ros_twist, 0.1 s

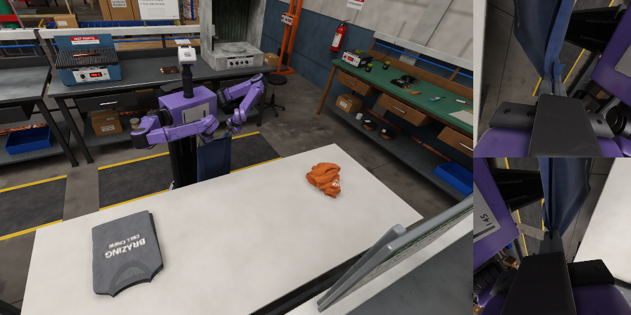R 335 -96 1068, -43 0 -90, 90 1 -43, 4. L 326 120 1041, -42 -1 -91, -91 -1 42, 8. Base. Camera 1226 -644 1909, -54 51 -67, 64 77 7

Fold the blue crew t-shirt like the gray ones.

right_twist: {linear: {x: 0.000, y: 0.000, z: 0.000}, angular: {x: 0.00, y: 0.00, z: 0.00}}
right_gripper: {position: 0.000}
left_twist: {linear: {x: 0.000, y: 0.000, z: 0.000}, angular: {x: 0.00, y: 0.00, z: 0.00}}
left_gripper: {position: 0.007}
cmd_vel: {linear: {x: 0.013, y: 0.000}, angular: {z: -0.41}}
